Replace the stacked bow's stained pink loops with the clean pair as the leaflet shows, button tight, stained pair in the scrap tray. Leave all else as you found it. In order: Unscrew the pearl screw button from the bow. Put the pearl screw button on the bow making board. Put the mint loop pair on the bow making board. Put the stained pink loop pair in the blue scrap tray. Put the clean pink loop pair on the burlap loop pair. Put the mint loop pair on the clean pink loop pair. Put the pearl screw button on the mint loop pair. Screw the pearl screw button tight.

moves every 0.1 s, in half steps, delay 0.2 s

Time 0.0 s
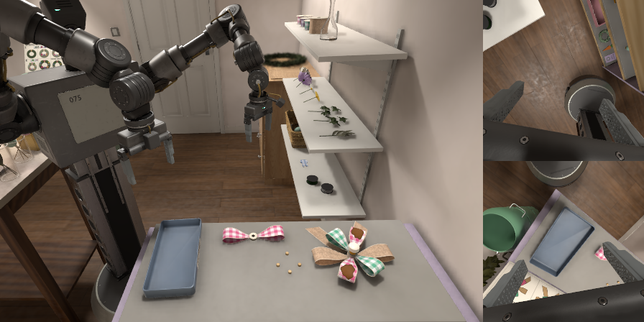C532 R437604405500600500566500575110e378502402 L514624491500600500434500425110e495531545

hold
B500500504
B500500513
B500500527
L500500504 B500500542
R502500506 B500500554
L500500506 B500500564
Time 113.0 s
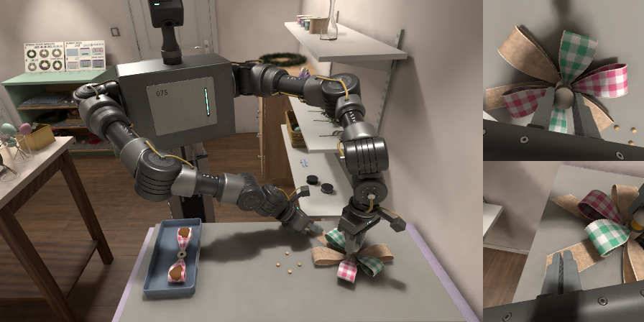C532 R556666405577564504526475407003e446597390 L571658380500600500416500445026e568570438

L500500500500632500500e492474496
L500500500500634500500
L500500500500634500500
L500500500502634500500e496492498
L500500500502634500500e498504498
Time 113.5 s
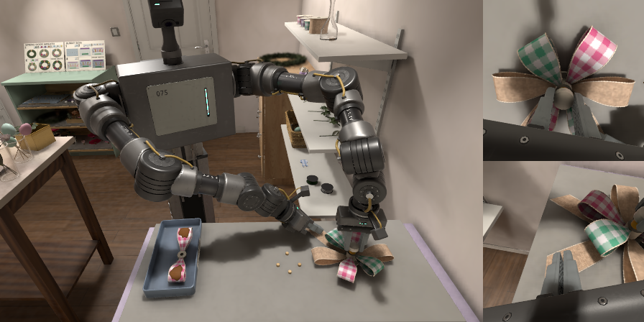C532 R556666405577564504526475407003e446597390 L571658380500600500408500538026e567564437

L500500500502634500500
L500500500500634502500e500500500
L500500500502636502500e498500498
L500500500502636500500e498502498
L500500500502636500500e498500498
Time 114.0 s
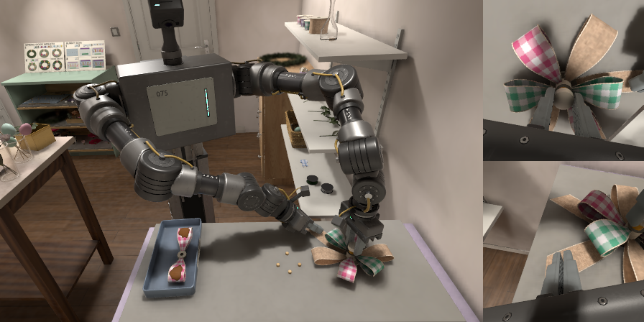C532 R556666405577564504526475407003e446597390 L571658380500600500494500600026e567565437

L502500500500636500500e500502500
L502500500500636500500
L500500500500634500500e500500500
L500500500500634500500e498502498
L500502500500634500500e504506502
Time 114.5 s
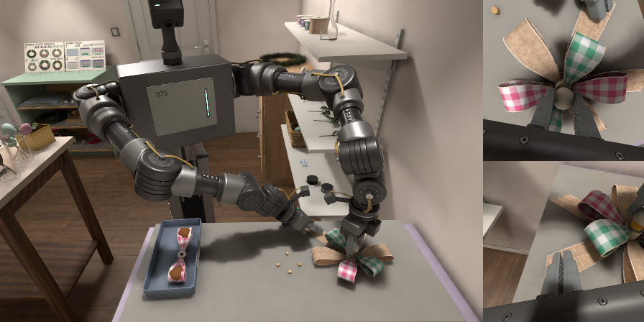C532 R556666405577564504526475407003e446597390 L571658380500600500587500549026e567564437

L502500500500636500500e500500500
L502500500500636502500e500500500
L500500500500634502500e500502500
L500500500500634502500e500500500
L500502500500636502500
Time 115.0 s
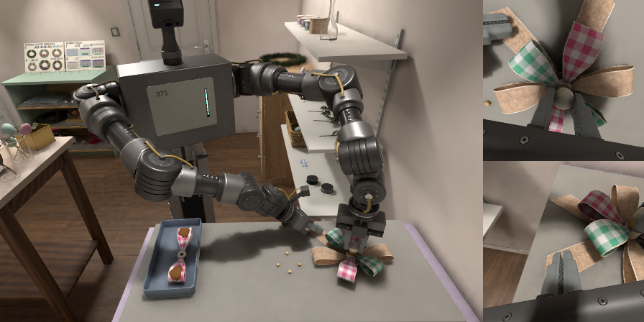C532 R556666405577564504526475407003e446597390 L571658380501600500582499443026e567565437

L500500500502636502500
L500500500502626500510
L500500500502584500509
hold
hold
